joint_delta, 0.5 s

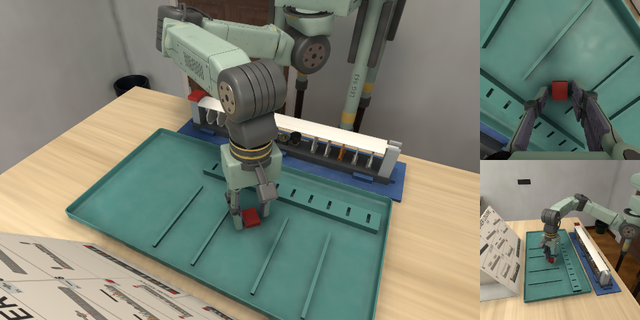R joints 36 107 -84 97 -73 94 13, 717 130 32, 0 0 -100, 77 -64 0, 42. Torso joints 578. Base. Camera 1009 312 468, -61 -42 -67, -55 83 -2

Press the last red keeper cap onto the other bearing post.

R506493497509496492501484 B500500500
